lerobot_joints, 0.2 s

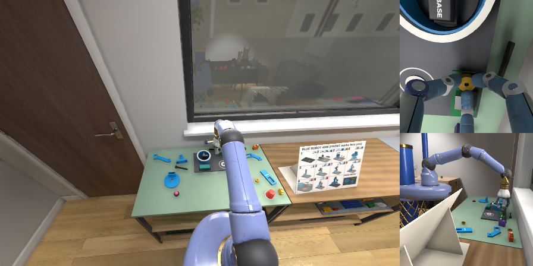R joints 0 66 -6 58 4 56 21, 668 -41 852, 0 -3 -100, 90 -43 1, 17, tips 0 -16 146, 14 8 145, -14 9 146. Torso joints 592. Base. Camera 23 145 1624, 75 -6 -66, -8 -100 0
{"j1.pos": 0.5, "j2.pos": 66.1, "j3.pos": -5.5, "j4.pos": 58.3, "j5.pos": 3.9, "j6.pos": 55.9, "j7.pos": 20.7, "grip.pos": 12, "thumb_x.pos": 0.0, "thumb_y.pos": -16.3, "thumb_z.pos": 145.7, "index_x.pos": 14.4, "index_y.pos": 8.4, "index_z.pos": 145.3, "middle_x.pos": -13.6, "middle_y.pos": 9.4, "middle_z.pos": 145.8, "t1.pos": 591.9, "forward.pos": 0.0, "left.pos": 0.0, "turn_left.pos": 0.0}

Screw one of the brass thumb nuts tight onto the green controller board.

{"j1.pos": -1.6, "j2.pos": 67.5, "j3.pos": -10.6, "j4.pos": 56.6, "j5.pos": 10.0, "j6.pos": 58.1, "j7.pos": 44.4, "grip.pos": 1, "thumb_x.pos": 0.0, "thumb_y.pos": -13.1, "thumb_z.pos": 144.3, "index_x.pos": 9.4, "index_y.pos": 7.0, "index_z.pos": 143.2, "middle_x.pos": -9.4, "middle_y.pos": 3.0, "middle_z.pos": 143.2, "t1.pos": 591.6, "forward.pos": 0.1, "left.pos": 0.0, "turn_left.pos": 0.0}
